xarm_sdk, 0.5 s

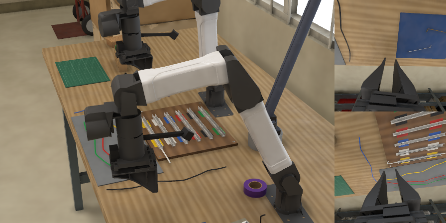R 293 -268 160, -4 -3 -100, -9 100 -2, 27. L 395 286 115, -3 3 -100, 7 100 2, 24. Camera 590 1335 862, -19 -87 -46, -97 23 -2
right.set_servo_cartesian([293.2, -268.3, 159.9, -178.7, -2.4, -175.0])
right.set_gripper_position(301)
left.set_servo_cartesian([394.8, 286.4, 115.4, 178.7, -1.6, 176.0])
left.set_gripper_position(272)

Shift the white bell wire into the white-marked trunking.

right.set_servo_cartesian([307.2, -270.3, 125.1, -179.7, -2.1, -146.1])
right.set_gripper_position(224)
left.set_servo_cartesian([367.6, 188.5, 101.8, 178.6, -1.8, 149.3])
left.set_gripper_position(222)
